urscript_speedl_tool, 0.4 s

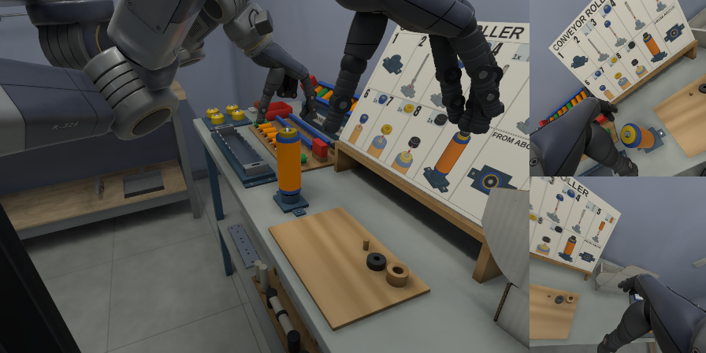R 115 105 292, 0 100 0, 100 0 -1, 96, tips 15 -12 123, 21 106 124, 4 106 125, -13 107 122, -28 104 102. L 30 205 628, -9 100 -3, -92 -9 -37, 90, tips 16 9 124, 21 -104 125, 5 -89 125, -10 -40 66, -21 -39 60. Base. Camera 412, -3 48 88, 100 7 0

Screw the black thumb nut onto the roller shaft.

speedl(in_tool([0.000, 0.000, 0.000, 0.00, 0.00, 0.00]), a=5) # right
rq_move(0) # right
set_thumb([0.000, 0.000, 0.000]) # right
set_index([0.000, 0.000, 0.000]) # right
set_middle([0.000, 0.000, 0.000]) # right
set_ring([0.000, 0.000, 0.000]) # right
set_little([0.000, 0.000, 0.000]) # right
speedl(in_tool([0.003, -0.001, 0.002, 0.00, 0.00, 0.00]), a=5) # left
rq_move(3) # left
set_thumb([0.001, -0.011, 0.002]) # left
set_index([0.003, 0.009, 0.001]) # left
set_middle([0.001, 0.009, -0.001]) # left
set_ring([0.000, 0.000, 0.000]) # left
set_little([0.000, 0.000, 0.000]) # left
set_base([0.000, 0.000, 0.000])
